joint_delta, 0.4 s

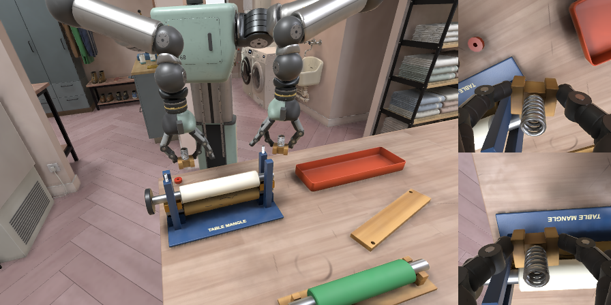R joints 109 6 -112 97 -69 16 68, 484 22 171, -1 0 -100, -38 92 0, 40, tips 0 -29 144, 23 79 145, 0 29 145, -23 78 145. L joints 126 62 -131 130 -73 7 55, 398 312 171, -1 -1 -100, 15 99 -1, 40, tips 0 30 144, 23 -78 145, 0 -28 146, -23 -89 140. Torso joints 855. Base. Camera 1071 243 544, -85 -12 -52, -11 99 -5

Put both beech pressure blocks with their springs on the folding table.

R421478457559557388573485t500529489i500500500m500460482r500500500 L300529543466547354228486t500472489i500500500m500541481r500500500 T502 B500500500
